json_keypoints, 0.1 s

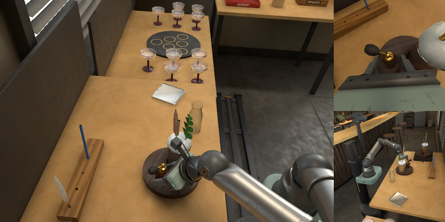R 520 56 918, 57 -34 -75, -52 -86 0, 62. Base. Camera 504 571 1653, 2 -74 -67, -100 -7 4
{"arm": {"points": [451.5, 97.2, 1007.7, 541.0, 91.3, 918.1, 498.6, 21.0, 918.0]}, "base": [0.0, 0.0, 0.000]}

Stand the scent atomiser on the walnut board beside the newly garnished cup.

{"arm": {"points": [442.7, 102.3, 1016.7, 532.3, 96.4, 927.1, 489.9, 26.0, 927.0]}, "base": [0.0, -0.2, 0.000]}
